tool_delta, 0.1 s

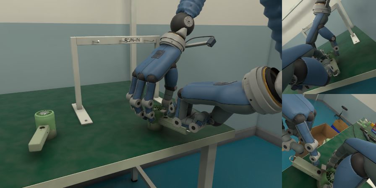R 54 264 655, -1 100 0, -74 0 -67, 45, tips 27 39 197, 37 110 200, 7 110 199, -22 106 194. L 139 277 512, -23 94 25, 63 34 -69, 0, tips 56 -124 151, 50 -176 193, 10 -65 103, -18 -60 95. Camera 322, 0 29 96, 100 0 0

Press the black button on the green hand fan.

R500500502500500500485t502519496i500488497m500494498r500500500 L500500500t500500500i500500500m500500500r500500500
